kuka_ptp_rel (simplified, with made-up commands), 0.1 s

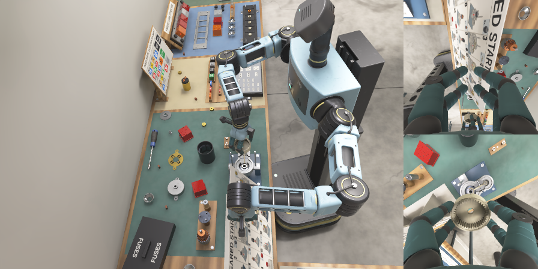R joints 86 -2 -79 89 -95 101 45, 374 103 1033, 1 1 -100, -70 -71 -1, 54, tips 19 -35 130, 19 35 131, -19 35 131, -19 -35 131. L joints 113 75 -102 90 -74 101 2, 450 413 1086, -4 -17 -98, 97 -25 0, 10, tips 18 13 131, 19 -13 131, -19 -13 131, -19 13 131. Torso joints 724. Base. Camera 503 829 2124, 2 -60 -80, -97 18 -16

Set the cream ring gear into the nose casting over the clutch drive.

R: GRIP(38.2)
R: SET_index({index_x 0.0, index_y -1.0, index_z -0.5})
R: SET_ring({ring_x 0.0, ring_y 0.0, ring_z -1.0})
L: GRIP(9.7)
